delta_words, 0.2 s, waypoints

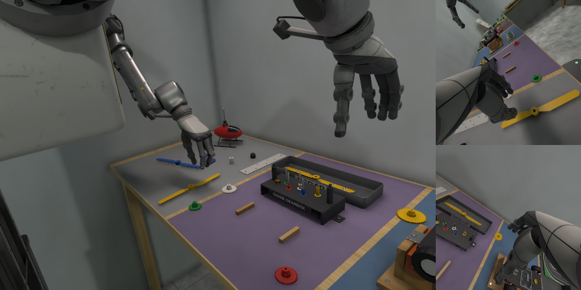R 227 151 464, 0 100 0, 83 0 56, 104, tips 9 -10 133, 25 112 135, 7 113 135, -11 113 131. L -99 335 787, 1 100 0, -71 1 70, 33, tips 15 -26 134, 26 -75 135, 7 -76 135, -11 -43 72. Base. Camera 424, -4 34 94, 99 12 0

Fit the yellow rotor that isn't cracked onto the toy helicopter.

R right 0 L left 28 down 20 away 4 cw 7 tipleft 1 open 1t500500500i500500500m500500500r500501499 B500500500
